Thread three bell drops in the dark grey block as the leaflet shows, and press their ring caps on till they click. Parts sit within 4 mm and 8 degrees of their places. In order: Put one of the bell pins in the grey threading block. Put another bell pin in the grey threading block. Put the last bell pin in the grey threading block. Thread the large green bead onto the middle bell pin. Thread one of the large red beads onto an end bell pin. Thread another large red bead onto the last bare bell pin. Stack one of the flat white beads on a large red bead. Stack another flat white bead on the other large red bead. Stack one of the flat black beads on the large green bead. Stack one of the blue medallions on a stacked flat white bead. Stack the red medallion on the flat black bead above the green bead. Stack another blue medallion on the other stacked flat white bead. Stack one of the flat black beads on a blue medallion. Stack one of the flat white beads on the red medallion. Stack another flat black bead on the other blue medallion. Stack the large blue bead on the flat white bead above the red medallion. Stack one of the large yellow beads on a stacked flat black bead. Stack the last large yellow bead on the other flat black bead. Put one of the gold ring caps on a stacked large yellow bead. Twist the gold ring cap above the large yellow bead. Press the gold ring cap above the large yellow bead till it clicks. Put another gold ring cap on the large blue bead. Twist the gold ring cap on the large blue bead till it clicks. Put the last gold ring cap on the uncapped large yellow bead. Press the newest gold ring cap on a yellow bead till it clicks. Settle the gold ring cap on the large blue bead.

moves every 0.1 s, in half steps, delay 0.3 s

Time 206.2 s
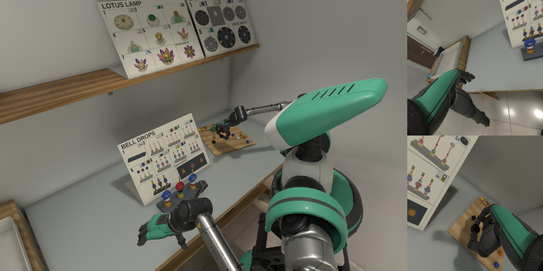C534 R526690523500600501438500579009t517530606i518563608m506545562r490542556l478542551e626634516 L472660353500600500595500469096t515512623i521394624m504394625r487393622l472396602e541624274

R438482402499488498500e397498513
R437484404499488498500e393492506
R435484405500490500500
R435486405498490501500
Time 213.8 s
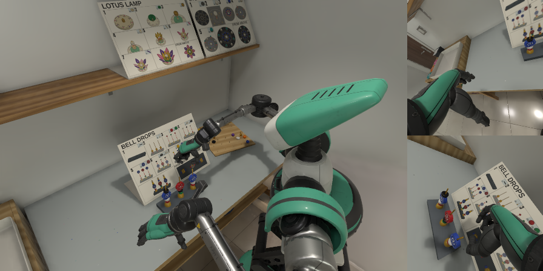C534 R484682461499600500400499504020t517522606i517571608m506543574r490541566l478539559e571635516 L472660353500600500595500469096t515512623i521394624m504394625r487393622l472396602e542624274

R549516568502462499500
R549514568502462499500
R549514568502462499500
R548514567500462500500
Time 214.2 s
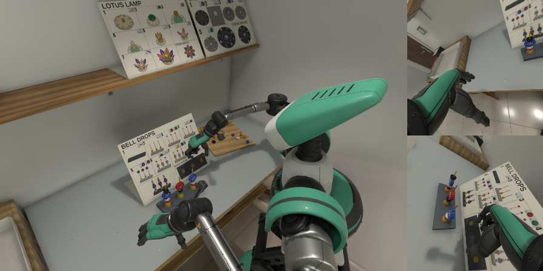C534 R495685476500600500403500476020t517522606i517571608m506543574r490541566l478539559e592636521 L472660353500600500595500469096t515512623i521394624m504394625r487393622l472396602e542624274

R548516567500462500500
R548516567502462499500
R548516567502462499500
R548514567502460499500
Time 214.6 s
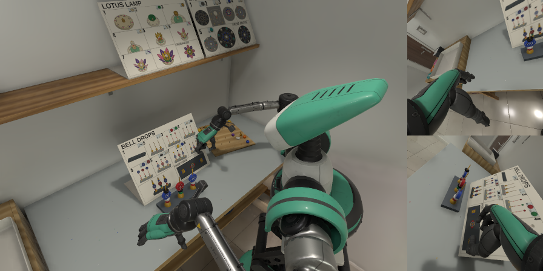C534 R505688490500600500413499451020t517522606i517571608m506543574r490541566l478539559e606636521 L472660353500600500595500469096t515512623i521394624m504394625r487393622l472396602e542624274

R550514566502460499500
R550516566502462499500
R550516566500462497500
R549514568500460497500
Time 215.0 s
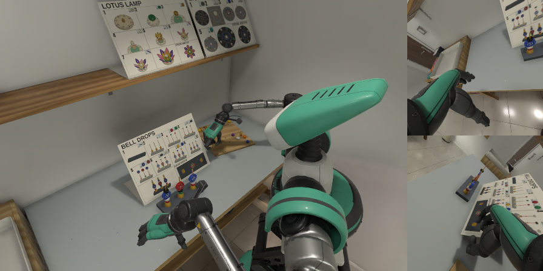C534 R515691504499600500430500428020t517522606i517571608m506543574r490541566l478539559e613635520 L472660353500600500595500469096t515512623i521394624m504394625r487393622l472396602e542624274

R551516570502460499500
R551518570502462499500
R552516571502462499500
R553516573503460497500
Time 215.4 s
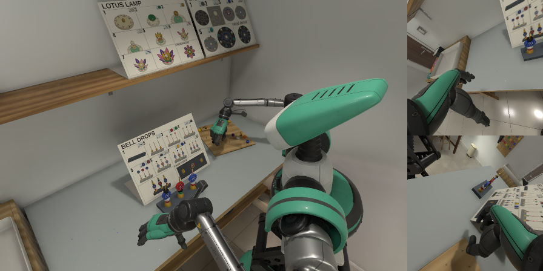C534 R526694518500600499453499412020t517522606i517571608m506543574r490541566l478539559e614635520 L472660353500600500595500469096t515512623i521394624m504394625r487393622l472396602e542624274

R555516574503460497500
R556518576503462497500e468502506
R559520579500462497500e466500503
R560520583503460497500
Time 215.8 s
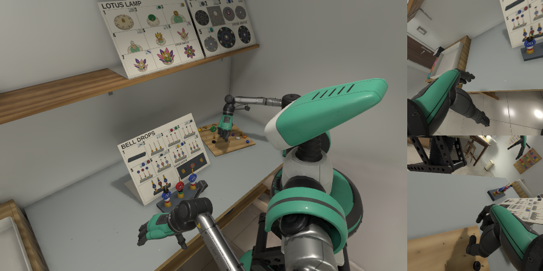C534 R537698533499600500479500402020t517522606i517571608m506543574r490541566l478539559e611636520 L472660353500600500595500469096t515512623i521394624m504394625r487393622l472396602e542624274

R557526580503464497500
R552534571503468497500
R539538554503476497500
R521536530503486497500
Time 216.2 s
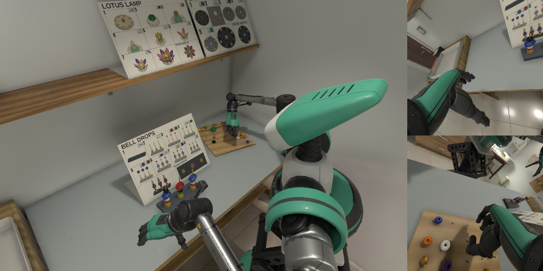C534 R549702550499600499506499400020t517522606i517571608m506543574r490541566l478539559e604637521 L472660353500600500595500469096t515512623i521394624m504394625r487393622l472396602e541625274

R508524512
R503512503
hold
R500500500
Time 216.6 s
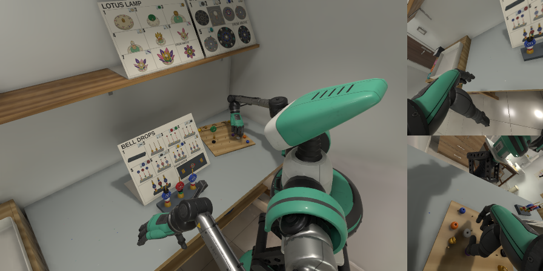C534 R555709560499600499520500402020t517522606i517571608m506543574r490541566l478539559e596641521 L472660353500600500595500469096t515512623i521394624m504394625r487393622l472396602e542624274

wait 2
R500502500
R500506500
R498510501
R498512501
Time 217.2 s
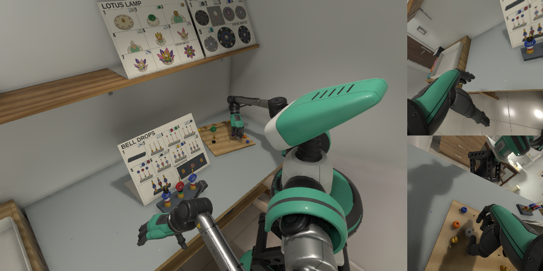C534 R555710560500600500520500402020t517522606i517571608m506543574r490541566l478539559e595641521 L472660353500600500595500469096t515512623i521394624m504394625r487393622l472396602e541624274

R498512501
R499512498
R499510498
R500510500
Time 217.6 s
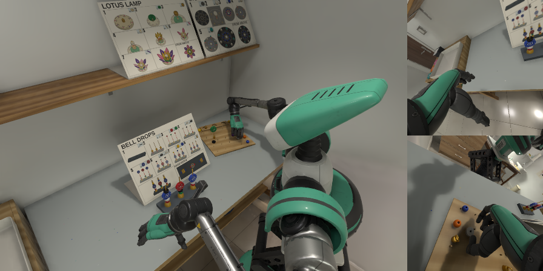C534 R555712560500600500520500402020t517522606i517571608m506543574r490541566l478539559e594642521 L472660353500600500595500469096t515512623i521394624m504394625r487393622l472396602e541624274

R500510500
R500512500
R500512500
R500512500
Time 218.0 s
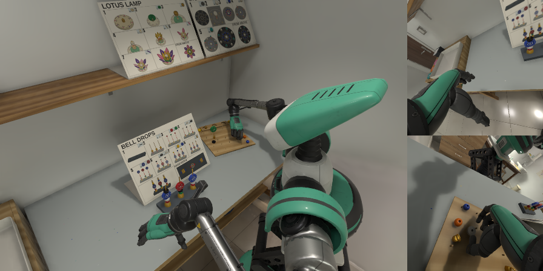C534 R555714560500600500520500402020t517522606i517571608m506543574r490541566l478539559e593643521 L472660353500600500595500469096t515512623i521394624m504394625r487393622l472396602e541624274

R500510500
R500510500
R500510500
R500508500
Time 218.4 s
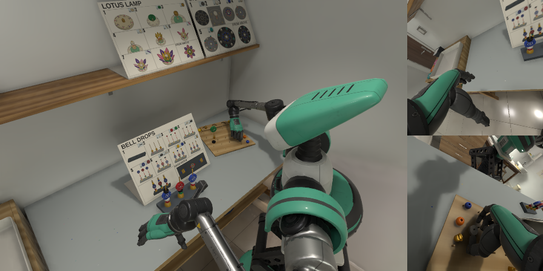C534 R555717560500600500520500402020t517522606i517571608m506543574r490541566l478539559e592644520 L472660353500600500595500469096t515512623i521394624m504394625r487393622l472396602e541624274

R500498500
hold
hold
hold
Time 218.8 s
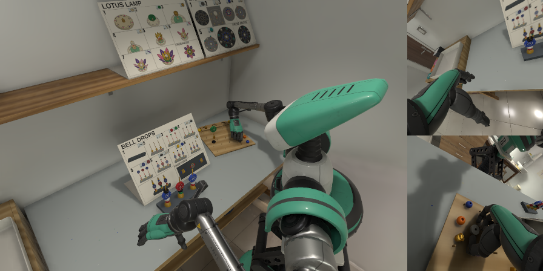C534 R555718560500600500520500402020t517522606i517571607m506543574r490541566l478539559e591645520 L472660353500600500595500469096t515512623i521394624m504394625r487393622l472396602e541624274

hold
hold
R501500502
R503500503
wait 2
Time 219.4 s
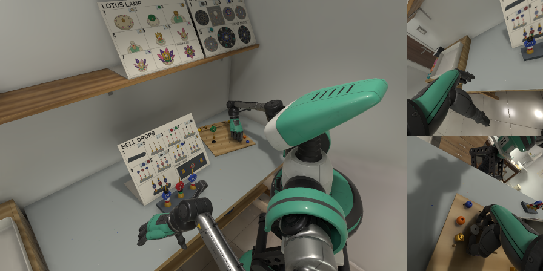C534 R555718560500600500520500402020t517522606i517571608m506543574r490541566l478539559e591645520 L472660353500600500595500469096t515512623i521394624m504394625r487393622l472396602e541624274

hold
Rt500505500i500495500
hold
Ri500495500
Rt500502500i500495500
Ri500495500
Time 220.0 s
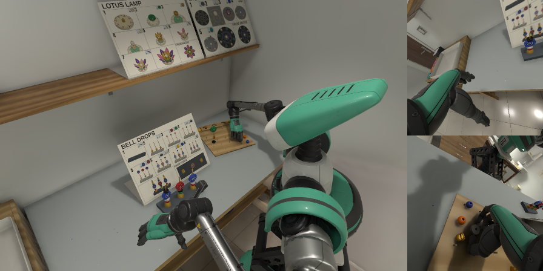C534 R555718560500600500520500402019t517523606i517570608m506543574r490541566l478539559e591645520 L472660353500600500595500469096t515512623i521394624m504394625r487393622l472396602e541624274

Rt501502500i501495500
Rt500499500i500499500
Rt500501499i500498499m500500499
Rt500504498i501496498m500500497r500500497l501500497
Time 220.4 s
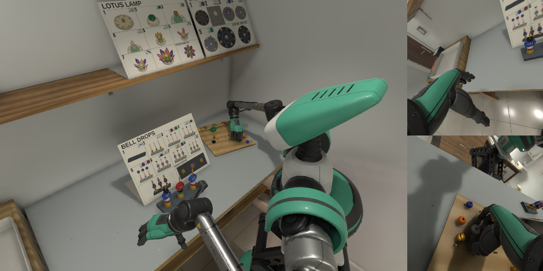C534 R555718560500600500520500402011t517527607i518564608m506543574r490541566l478539559e591645520 L472660353500600500595500469096t515512623i521394624m504394625r487393622l472396602e541624274

Rt500505498i501495497
Rt500506498i501494497m500500497r500500497
Ri501494498m500500497r500500497l501500498
Rm500500497l501500498
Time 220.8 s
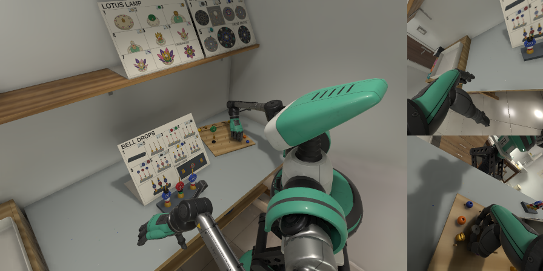C534 R555718560500600500520500402010t517527606i518563608m506543573r490541565l479539559e591645520 L472660353500600500595500469096t515512623i521394624m504394625r487393622l472396602e541624274

Rm500500497r500500497l500500498
Rt501504498m500500497r500500497l500500498
R499488498
R497470497i501493497m500500497r500501497l500501498
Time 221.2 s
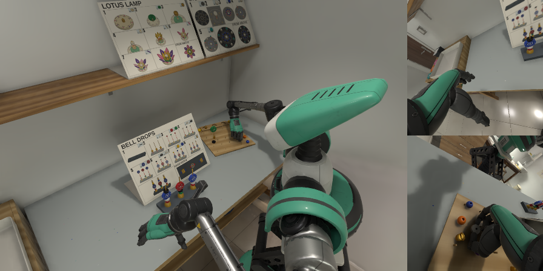C534 R555718560500600500520500402009t517529607i518563608m506543569r490540561l479539555e591645520 L472660353500600500595500469096t515512623i521394624m504394625r487393622l472396602e541624274

R487458482500508500500
R469454455500522500500
R456458435500532500500m500501498r499501499l500501499
R450466424498536501500
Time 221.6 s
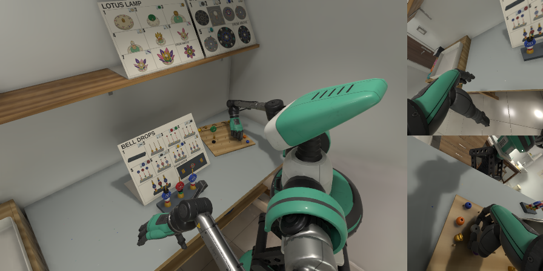C534 R555715560500600500520500402009t518529607i518563608m506543566r491541558l479540553e592644520 L472660353500600500595500469096t515512623i521394624m504394625r487393622l472396602e541625274

R447474421498540501500
R447478421498542501500m500501499r500501499l500501499
R448478426497542503500
R451478429497540503500
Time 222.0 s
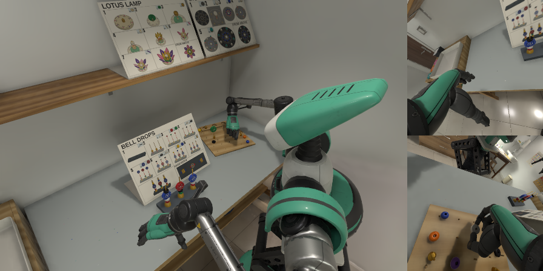C534 R547707548500600501501501400009t518529607i518563608m506544563r490542557l478541552e603639521 L472660353500600500595500469096t515512623i521394624m504394625r487393622l472396602e541625274

R452478430497540503500
R452480430498540501500
R453482432498542501500
R455482433498542501500
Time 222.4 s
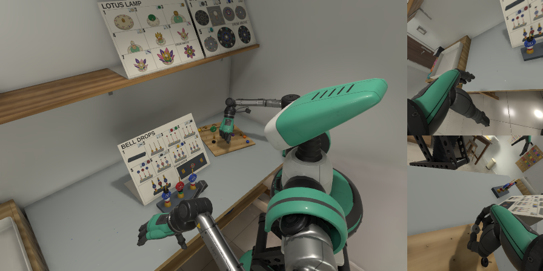C534 R537703533501600501472501404010t518529607i518563608m506545562r490543556l478542551e611637520 L472660353500600500595500469096t515512623i521394624m504394625r487393622l472396602e541625274

R455480436498540501500
R455480436500540503500
R456480438498540504500
R457480436498540504500
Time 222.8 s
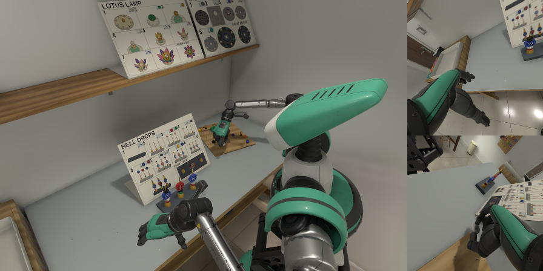C534 R527699518501600501445501417010t518529607i518563608m506545562r490543556l478542551e616635520 L472660353500600500595500469096t515512623i521394624m504394625r487393622l472396602e541625274

R457482436498540501500
R457482436498540501500
R456480438498540501500
R457480436498540501500
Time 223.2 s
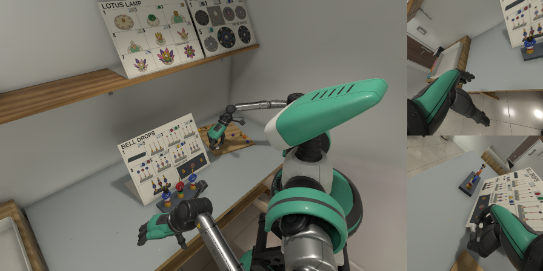C534 R518695505500600500423500436010t518529607i518563608m506545562r490543556l478542551e617635519 L472660353500600500595500469096t515512623i521394624m504394625r487393622l472396602e541625274

R457480436498540501500
R456480435500540500500e446504508
R456480435500540500500e433500506
R455480433498540501500e426500504
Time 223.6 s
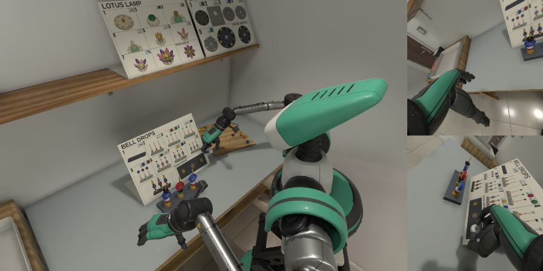C534 R509691492501600500408501460010t518529607i518563608m506545562r490543556l478542551e612636520 L472660353500600500595500469096t515512623i521394624m504394625r487393622l472396602e541625274

R455482433498542501500
R453480432498542501500
R452478430498540501500
R451478429500540500500
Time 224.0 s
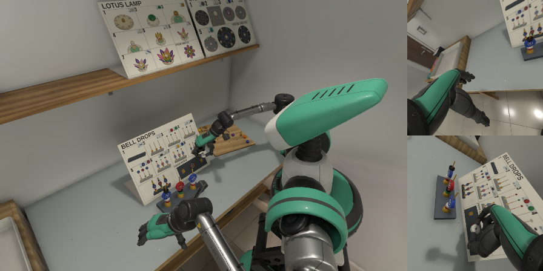C534 R500687478501600500401501488010t518529607i518563608m506545562r490543556l478542551e599636521 L472660353500600500595500469096t515512623i521394624m504394625r487393622l472396602e541625274

R448478426500540500500
R447476421500540500500e379490447
R448478423500538500500e388486439
R452480427500536500500e398488432
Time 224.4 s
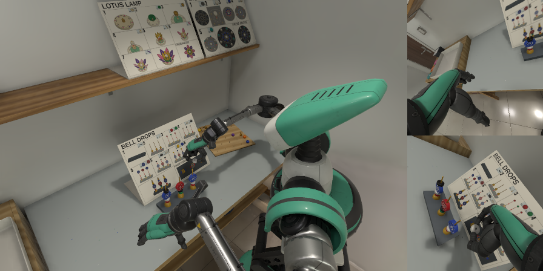C534 R490683464501600500402501517010t518529607i518563608m506545562r490543556l478542551e577637518 L472660353500600500595500469096t515512623i521394624m504394625r487393622l472396602e541625274

R461490441500528500500e422496441
R474500461501518502500e450500458
R486504481501510502500e476500476
R496504493
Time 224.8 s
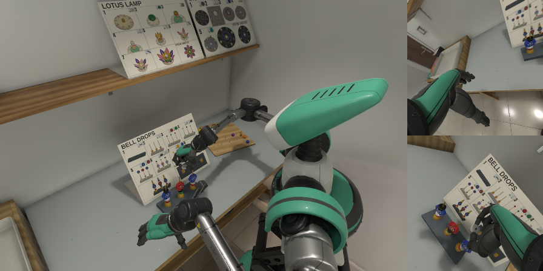C534 R479679448501600500410501544010t518529607i518563608m506545562r490543556l478542551e554635505 L472660353500600500595500469096t515512623i521394624m504394625r487393622l472396602e541624274

hold
hold
hold
hold
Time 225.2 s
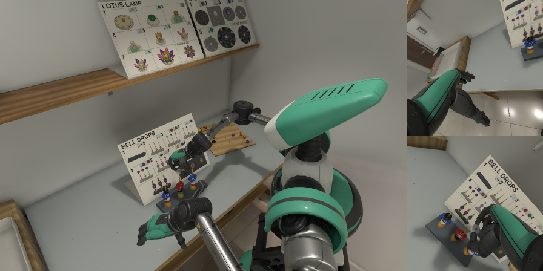C534 R475678442500600501415500552010t518529607i518563608m506545562r490543556l478542551e547635499 L472660353500600500595500469096t515512623i521394624m504394625r487393622l472396602e542624274

hold
hold
R500500500
R499506498
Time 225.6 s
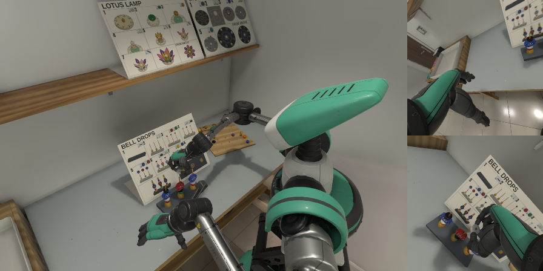C534 R476679442500600501415500552010t518529607i518563608m506545562r490543556l478542551e547635499 L472660353500600500595500469096t515512623i521394624m504394625r487393622l472396602e542624274

R500510497
R500512497
R499512498
R499512498
R500510500
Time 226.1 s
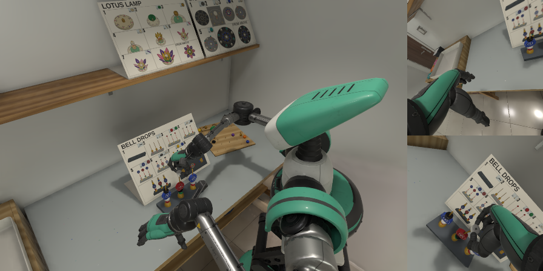C534 R475680442500600501415500552010t518529607i518563608m506545562r490543556l478542551e547636499 L472660353500600500595500469096t515512623i521394624m504394625r487393622l472396602e542624274

R500510500
R498510501
R498510504
R498510507
